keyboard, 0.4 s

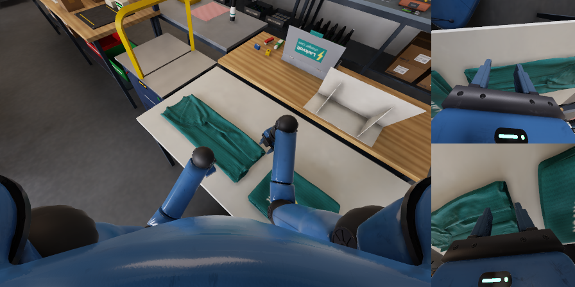R 253 722 398, -7 99 12, 51 14 -85, 50. L -43 722 285, -1 98 21, -53 -18 83, 50. Base. Head 0 60. Camera 846, 0 87 50, 100 0 0

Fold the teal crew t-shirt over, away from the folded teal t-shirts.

R> a1 f4 w13 q6 L> d64 f3 k1 q5 l1
